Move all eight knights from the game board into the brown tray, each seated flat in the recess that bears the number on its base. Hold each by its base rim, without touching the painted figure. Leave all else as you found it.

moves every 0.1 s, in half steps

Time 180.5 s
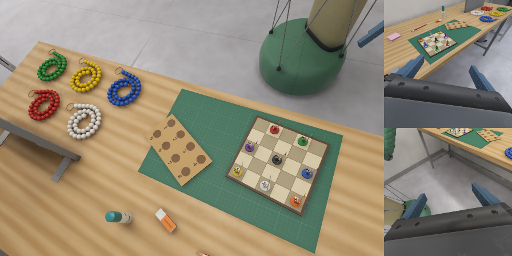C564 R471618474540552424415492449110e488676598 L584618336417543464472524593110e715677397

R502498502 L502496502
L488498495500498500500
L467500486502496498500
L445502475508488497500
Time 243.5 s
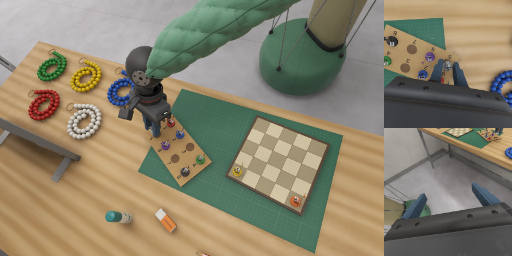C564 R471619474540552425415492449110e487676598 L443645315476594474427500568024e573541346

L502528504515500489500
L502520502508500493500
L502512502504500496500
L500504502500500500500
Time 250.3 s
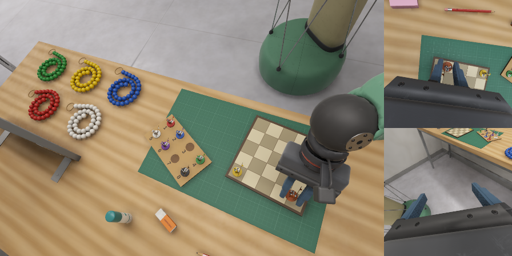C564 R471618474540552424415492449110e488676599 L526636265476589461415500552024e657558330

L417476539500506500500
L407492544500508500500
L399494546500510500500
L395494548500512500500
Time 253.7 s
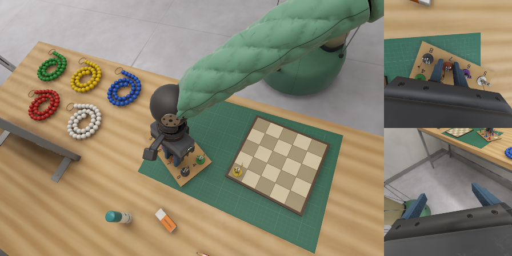C564 R471618474540552424415492449110e488675598 L457650294475593474427500568025e584546339

L502496502483500515500
hold
L500496502
hold
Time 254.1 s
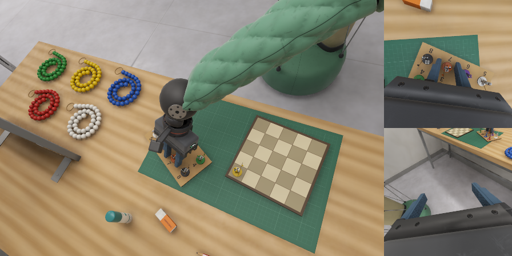C564 R470618474540552424415492449110e488675598 L457650294469589467427500568033e585543340

hold
hold
L504474504
L508452506
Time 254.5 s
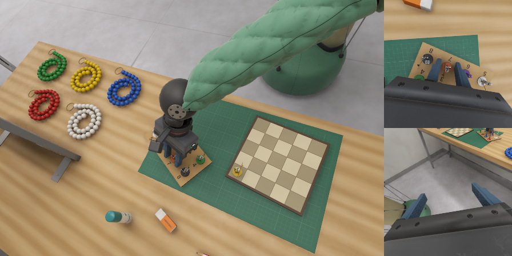C564 R471618474540552425415492449110e488675598 L457649294469589467427500568033e586542340

L511424509
L522416507
L550426497498498500500e545482493
L581456487500494500500e563494484
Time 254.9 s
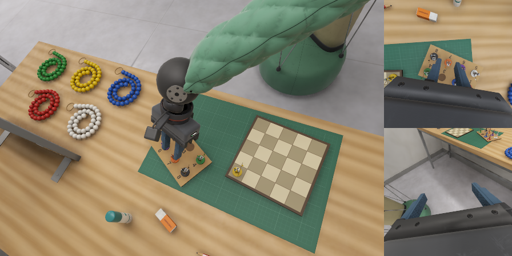C564 R471618474540552424415492449110e488675598 L462634295469589466426500568033e595536340

L599480480500492500500e573502480
L602490478500492500500e575506481
L599496480500492500500
L601496480500492498500
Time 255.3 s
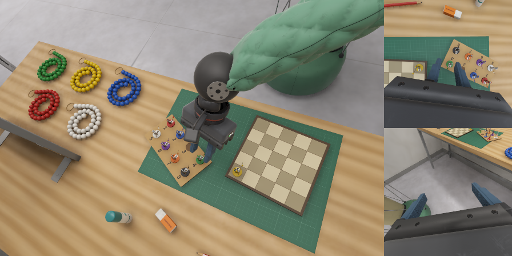C564 R471618474540552424415492449110e488675598 L482632290470589465423499564033e614535336

L599502482500494498500
L587506483500494500500
L569516488
L544520495
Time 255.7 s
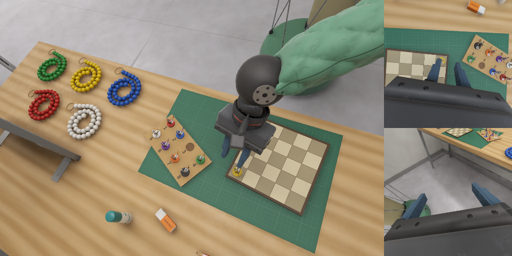C564 R471618474540552424415492449110e488676599 L500634287472589464420499561033e631539333

L524518497
L508510500
L502506502
hold
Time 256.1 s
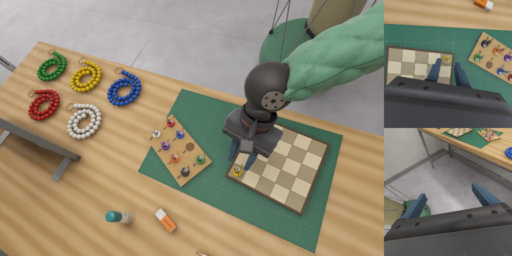C564 R470619474540552424415492449110e488676598 L502638286472589464420500561033e633541332

hold
hold
L502496502
hold
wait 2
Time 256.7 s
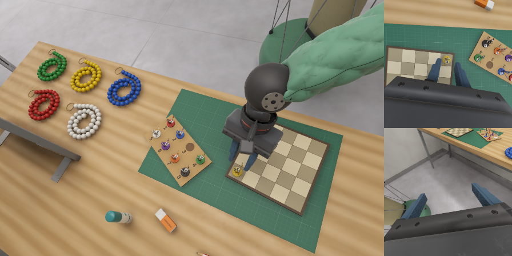C564 R471618474540552424415492449110e488675599 L503638286472589464420500561033e633541332

L498508496500492500500
L495522490500484500500
L491530487500482500500
L493532488498482500500
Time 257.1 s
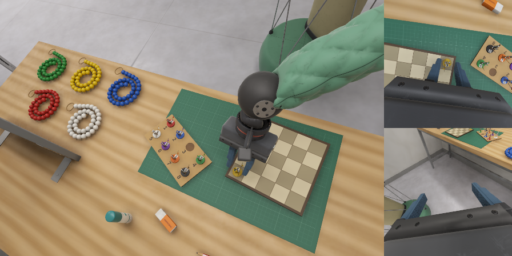C564 R470619474540552425415492449110e488675599 L501644283476589461415500552033e627540333

L497528492498486500500
L498522496500492500500
L500512500e472514496
L502506500e478514497
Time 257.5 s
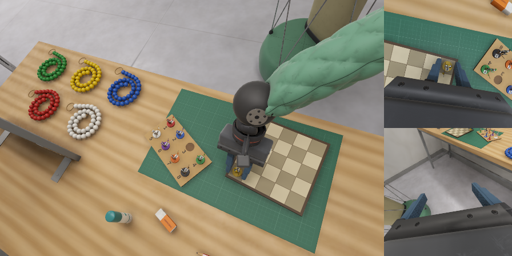C564 R471618474540552424415492449110e488675598 L500649282478589460412500548033e622541333

L502502502e480508499
L502498502e480506499
hold
hold
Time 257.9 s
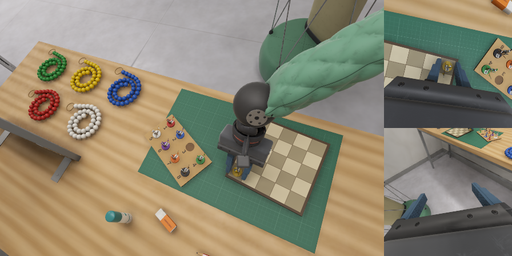C564 R470618474540552424415492449110e488675599 L500649282478589460412500548033e622541332

L502496502500500500489
hold
hold
hold
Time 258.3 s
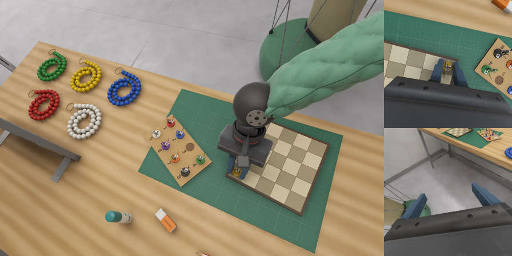C564 R471618474540552424415492449110e488675599 L500650282478589460412500548024e622542332

hold
hold
L502474502
L500452504
L489430511
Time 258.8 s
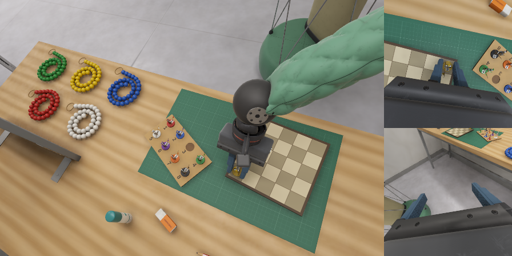C564 R470618474540552425415492449110e488675599 L500645282478589460412500548024e624540333

L477426521498502500500
L450442535498510500500
L429468548500518500500
L416488555500524500500
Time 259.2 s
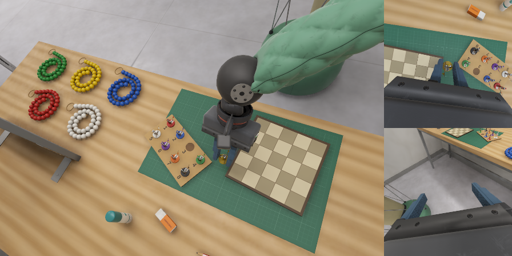C564 R471618474540552424415492449110e488675599 L491635288476589461415500553024e618535335

L416494557500526500500
L420498555500524500500
L427500552500520500500e425512509
L443506541
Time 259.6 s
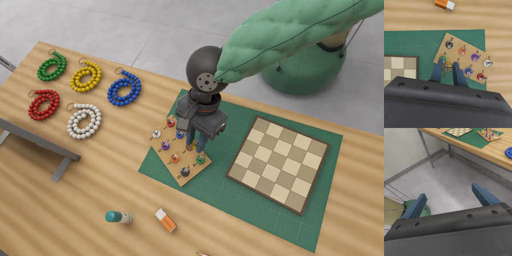C564 R471618474540552425415492449110e488675598 L474635299470589466425501566024e606534338

L460510530
L481510515
L496508508
hold
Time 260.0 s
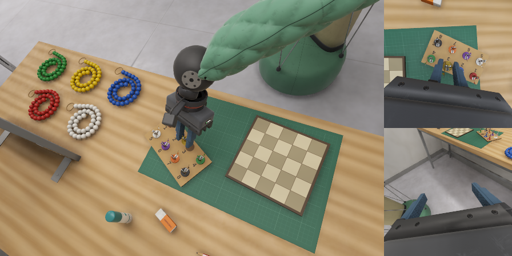C564 R470618474540552424415492449110e488675598 L468638302470589466426501568024e600534339

L504500502
hold
hold
L500496502
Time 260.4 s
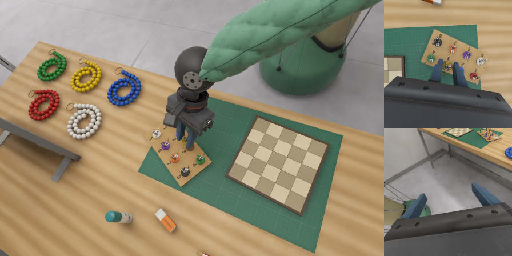C564 R470618474540552424415492449110e488675599 L468639302469589466426500568024e600535339

hold
L502498502502502500500
L504510504506502496500
L504526504511500491500
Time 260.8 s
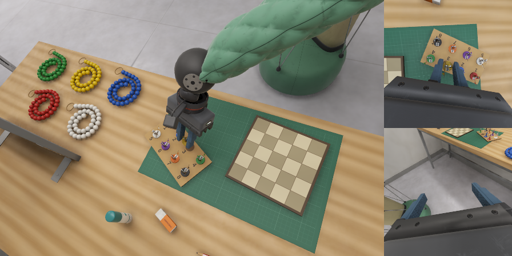C564 R471618474540552424415492449110e488675598 L469640302470590468427500568024e600536338

L502536504515500485500
L502534504517500485500
L502528504513500489500
L504520502508500493500
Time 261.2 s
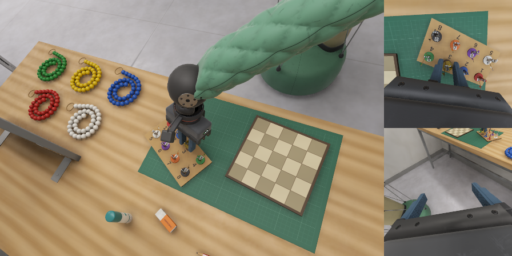C564 R470619474540552425415492449110e488675598 L469647303479595478427500568024e594541338

L502510502504500496500
L502504500
L500502500494500506500
L500498500485500511500
